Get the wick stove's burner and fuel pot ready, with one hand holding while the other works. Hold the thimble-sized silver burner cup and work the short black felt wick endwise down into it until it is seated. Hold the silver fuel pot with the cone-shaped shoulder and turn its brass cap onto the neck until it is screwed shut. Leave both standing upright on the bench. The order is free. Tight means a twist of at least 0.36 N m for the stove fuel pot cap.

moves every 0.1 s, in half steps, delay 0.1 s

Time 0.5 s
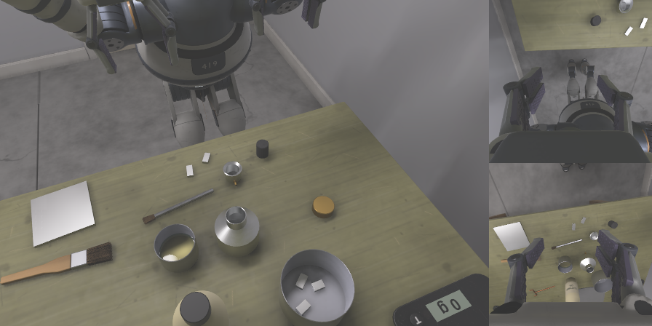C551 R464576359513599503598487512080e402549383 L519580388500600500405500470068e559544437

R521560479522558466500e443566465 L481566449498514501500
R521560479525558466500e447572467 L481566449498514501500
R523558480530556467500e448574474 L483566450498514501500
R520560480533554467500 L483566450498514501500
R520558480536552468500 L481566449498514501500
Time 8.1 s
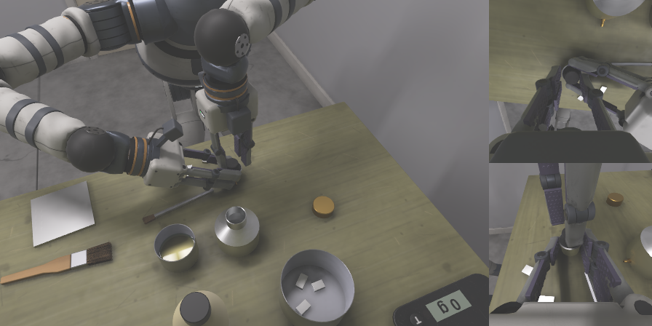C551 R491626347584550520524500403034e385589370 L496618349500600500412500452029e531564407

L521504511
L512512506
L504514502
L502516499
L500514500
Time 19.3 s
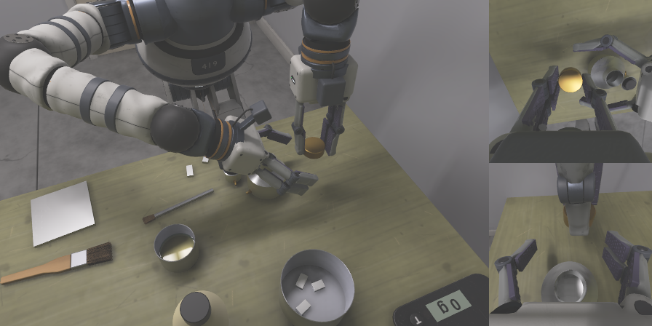C551 R523619346581556518523498403100e415577363 L530607346503599486401500483036e554560416

R467508493504514489500 L470496497500502500500
R453514491505518486500 L451494495500504500500
R456516491505518486500 L442494494500506500500
R462520493506516488500 L441500492498506501500
R470520493504512489500 L441504492498506501500
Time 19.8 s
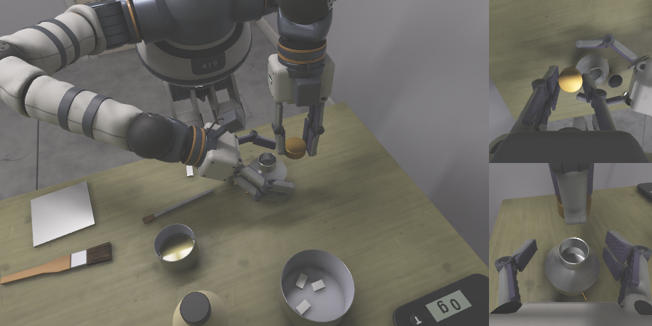C551 R514623344588546508509500400100e402582364 L519606345502599486401500487036e546560413

R475520497504508492500 L450506493
R479518496502508493500 L459504496500504500500
R488512497502504496500 L478504497
L492502499
R500500500
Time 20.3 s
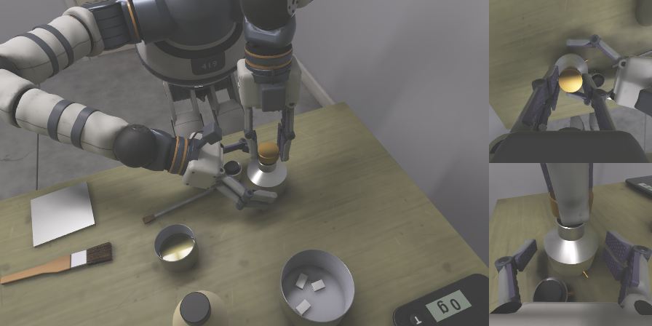C551 R510626344591541505504501400100e396586365 L511607344502599486401500489036e540560411

R500500500500500500460
R500500500500500500460
R500500500500500500460
hold
R500500500500500500460
R500500500500500500460
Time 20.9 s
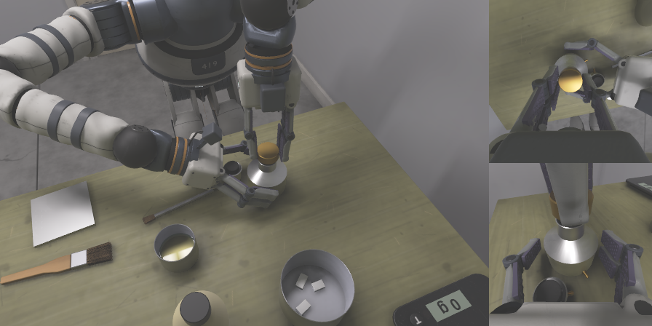C551 R510626344591541505504501400070e396586365 L511607344502599486401500489036e541560411

R500500500500500500490
R500500500500500500490
R500500500500500500490
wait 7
L501500502496500501500
L501502504488500501500e530494513
L502502509484500502500
L501504512482500503500
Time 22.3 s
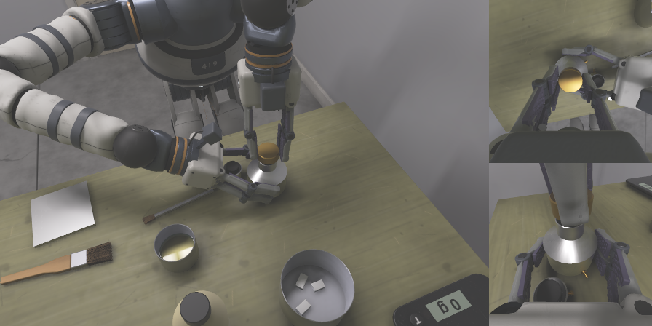C551 R510626344591541505504501400070e396586365 L511607344501598481401499489036e545559414

L502504509480500503500
L500508507480500503500
L501508504484500502500
L500508503492500503500
L499506498
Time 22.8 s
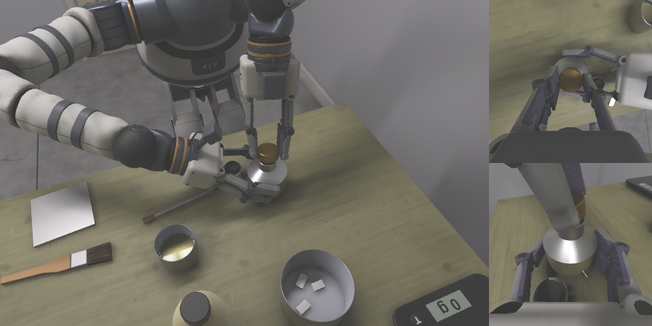C551 R510626344591541505504501400070e396586365 L511609346500594466401496489036e553556419

L499504496
L500502493502500499500
L498502491504500499500
L498502491509500498500
L500504493516500498500
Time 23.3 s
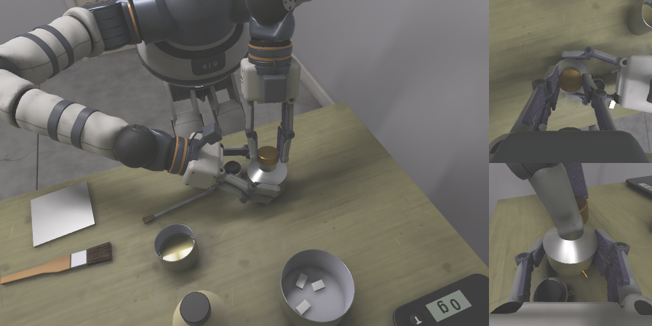C551 R510626344591542504504501400070e396586365 L511610345499595468401496489036e551557417

L501506494519500498500
L499508496520500497500
L499508498518500497500
L500508500513500498500
hold
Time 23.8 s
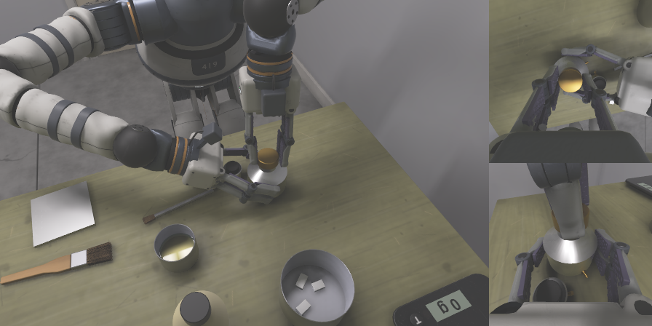C551 R510626344591542504504501400070e396586365 L511611344501599484401499489036e543561411

hold
L500500500
hold
hold
L500500500502500499516
hold
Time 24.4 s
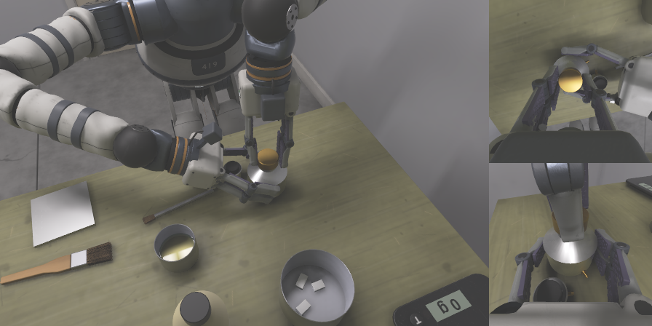C551 R510626344591542505504501400070e396586365 L511611344501599486401500489036e543561411

L500500500500500500500
hold
hold
hold
hold
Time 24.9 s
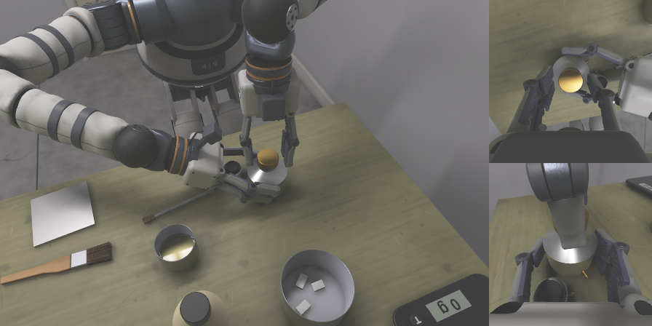C551 R510626344591541505504501400070e396586365 L511611344501599486401500489052e543561411

hold
L500498500501492502500
L500490500504468505500
L500484500503442508500
L500488500504422509500e482496496
L500496500506412511500e484502492
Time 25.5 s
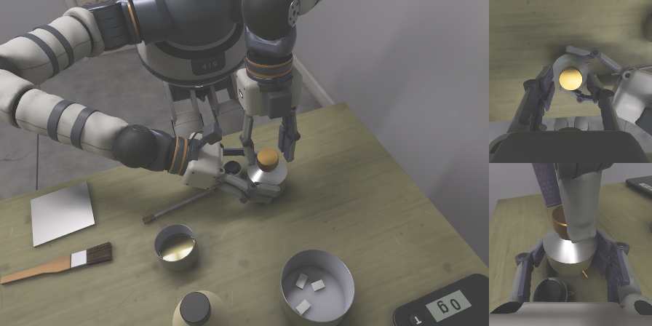C551 R510626344591541505504501400070e396586365 L511609344501599489410496456052e540560411

L499500498507412510500
L500502500506410508500
L500500500505412506500
L502500499505410506500
L500500500506410505500e481508492
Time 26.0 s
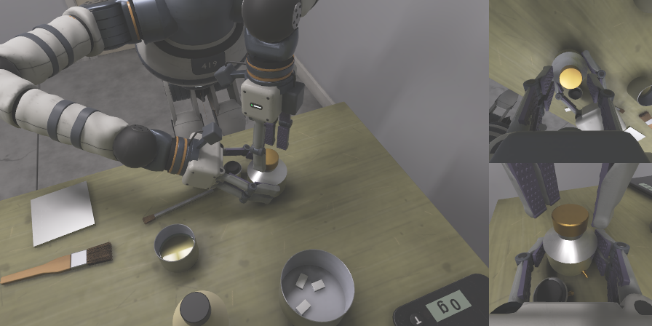C551 R510626344591542505504501400070e396586365 L511609344501600495467495406052e535561410

L500504500508412504500
L500512500507420502500
L500518500506432501460
L499512498503462500460
L500504500500486500460
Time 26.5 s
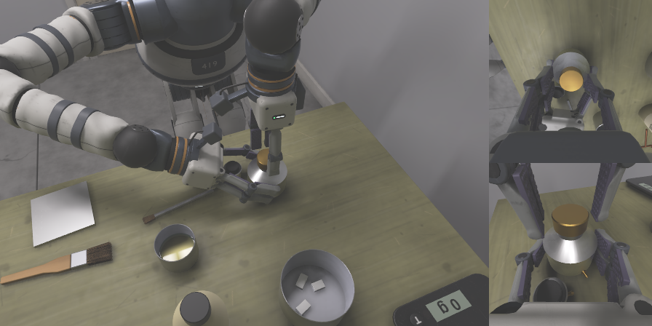C551 R510626344591541505504501400070e396586365 L511612344500600500528500404052e531563408

L500500500
L500500500500500500460
L500500500500500500490
L500500500500500500490
L501500502500500500490
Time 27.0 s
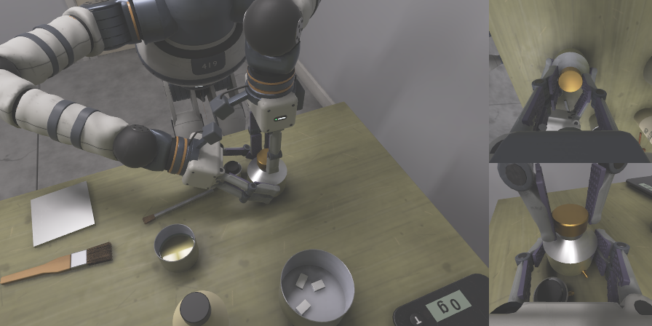C551 R510626344591541505505501400070e396586365 L511612344500600500529500404036e532563408

hold
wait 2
L500500500
hold
hold
L500500500500510500500
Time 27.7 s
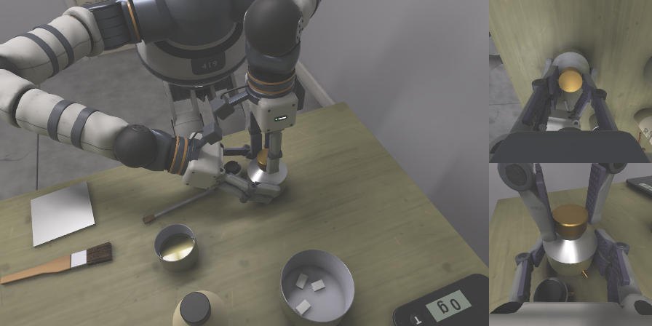C551 R510626344591542505505501400070e396586365 L511612344500600500529500404036e532563408

L500502500500538500500
L500504500500568500500
L501506502500592500500
L501506502500606500500
R500500500 L500504500502612499500
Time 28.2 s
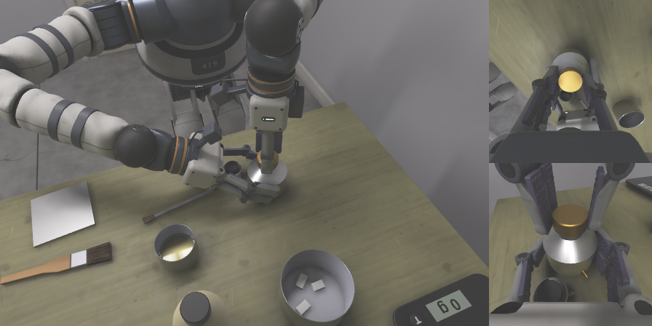C551 R510626344591542504504500400070e396586365 L511612344500600499471499404036e533563408

L500504500502616499500
L500504500502614499500
L500504500499614498500
L500504500499614498500
L500504500499614498500
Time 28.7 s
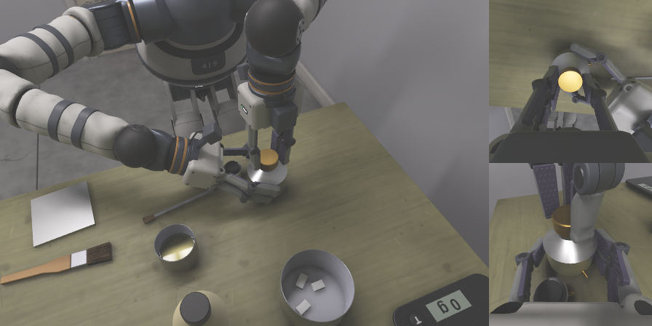C551 R510626344591541504504501400070e396586365 L511612344500600499404500472036e534564407

L500504500502614499500
L500504500502616499500
L500504500499616498500
L500504500499614498500
L500504500499614498500
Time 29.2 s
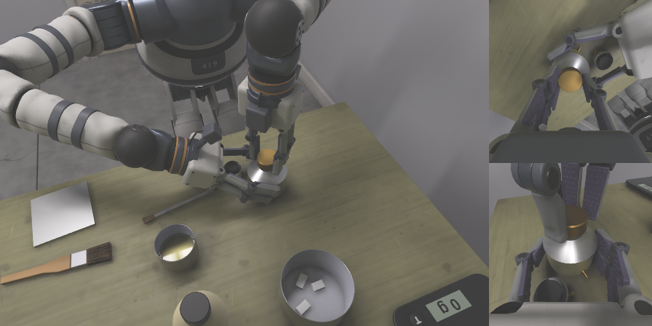C551 R510626344591541504504500400070e396586365 L511612344499600500423500564036e534566406

L500504500499614498500
L500504500499616498500
L500504500499616498500
L500502500499614498500
L500502500500614500500
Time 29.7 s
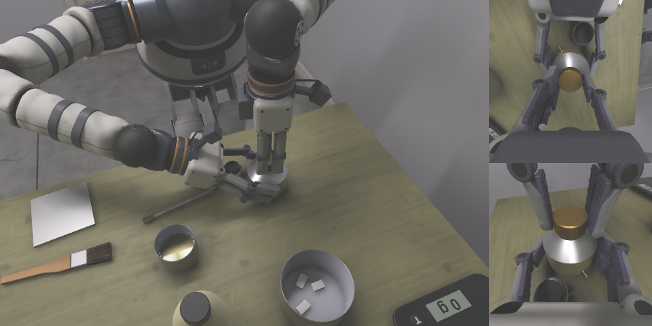C551 R510626344591541504504500400070e396586365 L511612344500600500511500599036e535567406

L500504500498614501500
L499504498498614501500
L499504498500606500500
L499504498500596500500
L500504500498582501500
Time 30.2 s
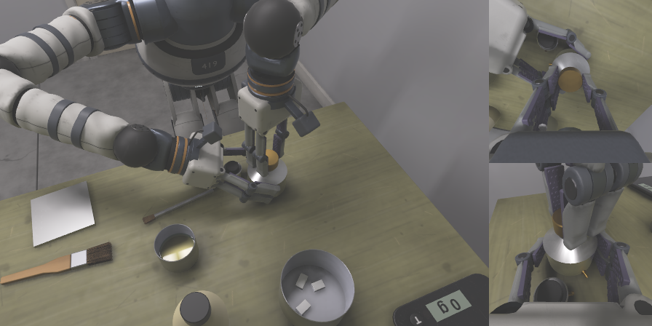C551 R510626344591541504504501400070e396586365 L511612344500600500586499552036e535568405

L500504500498566501500
L500502500500540500500
hold
hold
R500500500503496500526 L498502501500504500520
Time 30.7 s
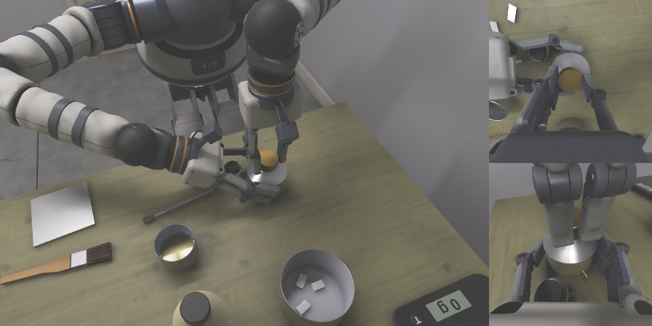C551 R510626344591541503503501400070e396586365 L511613344500600500597500526036e535568405

hold
hold
hold
hold
hold
hold
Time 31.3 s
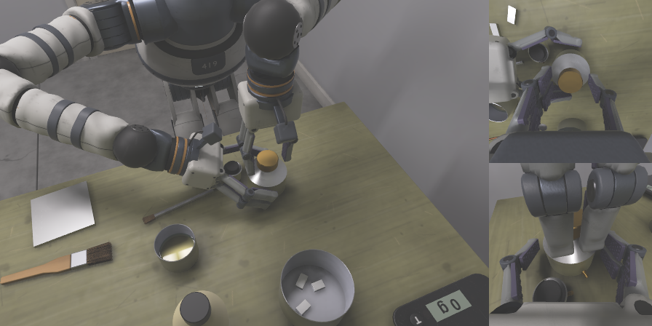C551 R510626344591542504504502400096e396586365 L511613344500600500597500524056e536568405

hold
R486490501 L500482500
R467478500 L501462504
R449466499e454494522 L503442523
R441460502 L505434544
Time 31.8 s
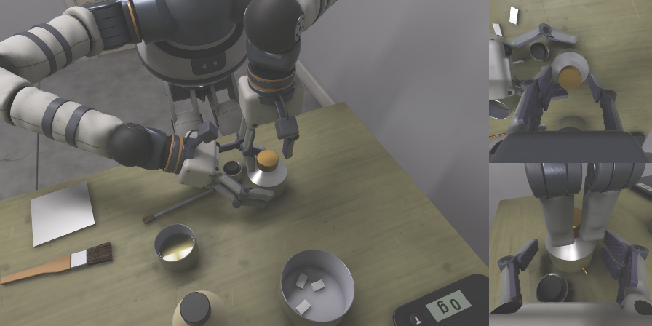C551 R506623344591541504504502400097e391585367 L511608345500600500597500524056e535565407

R436450516 L508442554
R437446530 L507454552
R445450539 L505476534
R460460540500498500500 L502490516
R478478527
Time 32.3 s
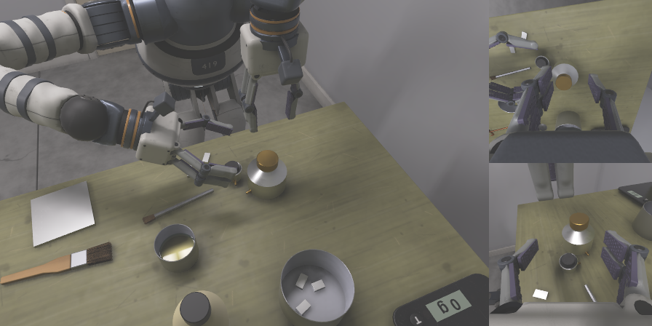C551 R491611349591541504504501400096e377581377 L512597355500600499597500524056e542558413

hold
R500498503
hold
hold
hold
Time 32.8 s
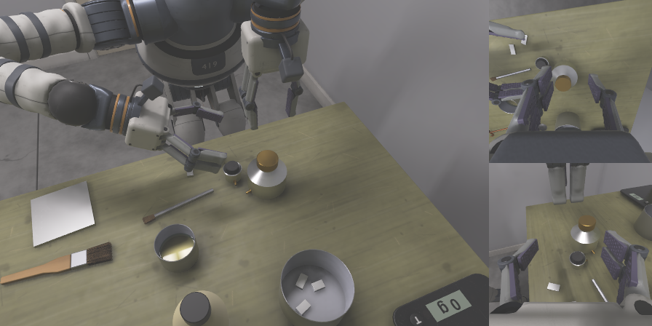C551 R489609352591541505504501400097e376581378 L512597355500600500597500524056e542558413

hold
hold
hold
hold
hold
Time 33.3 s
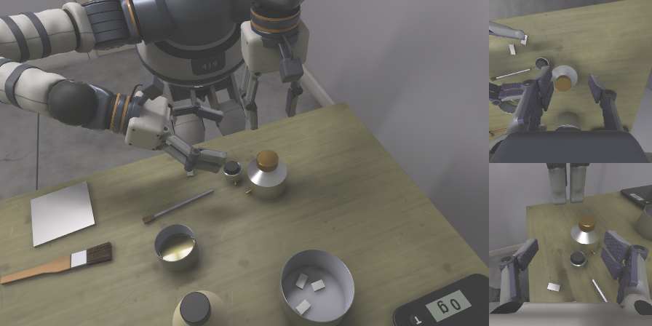C551 R489609352591541505505501400097e376581378 L512597355500600500597500524056e542558413

hold
hold
hold
hold
hold
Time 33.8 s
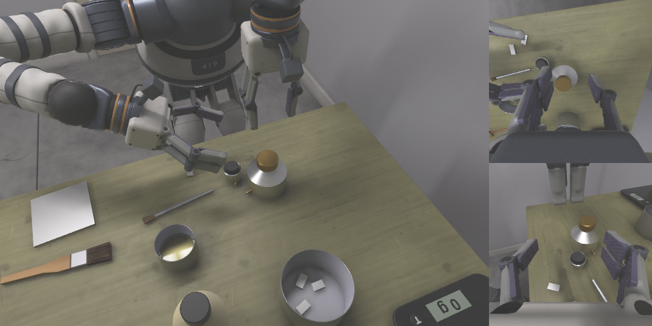C551 R489609352591541505505501400097e376581378 L512597355500600500597500524056e542558413

done
